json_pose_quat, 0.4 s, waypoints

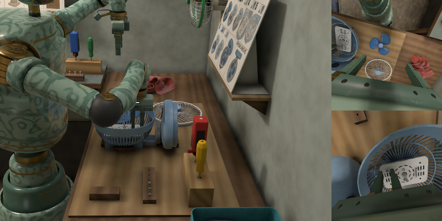R 434 -97 103, 0 0 -100, -100 3 0, 20. L 351 211 310, 0 0 -100, 0 100 0, 110. Base. Camera 449 -1219 700, 7 90 -43, 100 -6 4
{"right": {"position": [0.434, -0.097, 0.103], "rotation": [0.000, 0.698, -0.716, -0.002], "gripper": 0.020}, "left": {"position": [0.351, 0.211, 0.310], "rotation": [0.002, -0.001, 1.000, 0.001], "gripper": 0.110}, "base": [0.000, 0.000, 0.000]}

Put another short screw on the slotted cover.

{"right": {"position": [0.443, -0.148, 0.160], "rotation": [0.001, 0.698, -0.716, -0.002]}}
